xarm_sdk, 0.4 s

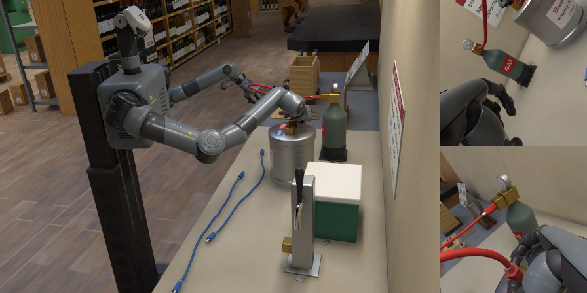R 608 201 261, -48 68 -56, 87 43 -22, 2, tips 17 31 106, 25 57 109, 6 42 69, -13 40 58. L 441 550 194, 29 22 -93, -83 54 -13, 18, tips 17 -22 108, 26 -70 109, 6 -44 75, -13 -40 66. Base. Camera 611 -1354 872, -18 89 -42, 98 16 -9
right.set_servo_cartesian([608.0, 200.9, 261.2, -158.2, -53.2, 98.6])
right.set_gripper_position(19)
right.move_thumb(16.8, 30.7, 106.5)
right.move_index(24.8, 56.5, 109.0)
right.move_middle(5.6, 42.0, 68.8)
right.move_ring(-13.3, 40.5, 58.3)
left.set_servo_cartesian([441.0, 550.5, 193.8, -171.8, 19.9, -119.9])
left.set_gripper_position(163)
left.move_thumb(17.4, -22.1, 107.9)
left.move_index(26.1, -70.4, 109.2)
left.move_middle(5.6, -43.6, 75.0)
left.move_ring(-13.1, -40.3, 66.4)
base.move(0.0, 0.0, 0.0)

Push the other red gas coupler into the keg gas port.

right.set_servo_cartesian([611.3, 198.5, 253.6, -157.2, -52.6, 97.6])
right.set_gripper_position(0)
right.move_thumb(20.8, 51.9, 97.3)
right.move_index(23.8, 36.9, 95.2)
right.move_middle(5.6, 43.0, 64.9)
right.move_ring(-13.3, 41.5, 57.6)
left.set_servo_cartesian([443.7, 551.1, 192.2, -171.9, 19.8, -119.9])
left.move_thumb(17.2, -22.1, 108.2)
left.move_index(26.2, -71.1, 109.6)
left.move_middle(5.6, -43.7, 74.4)
left.move_ring(-13.2, -40.3, 66.5)
